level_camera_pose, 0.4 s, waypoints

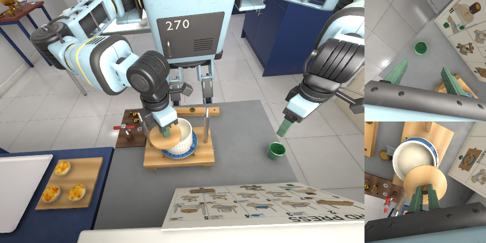R -86 408 298, -1 100 0, 58 0 -81, 13. L 291 408 300, 0 100 0, -81 0 -58, 78. Base. Camera 1340, -6 77 63, 100 8 0
R478602324499600500558500419013 L573602325500600500419500442078 B500500500

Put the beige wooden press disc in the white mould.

R485606335499600499566500425000
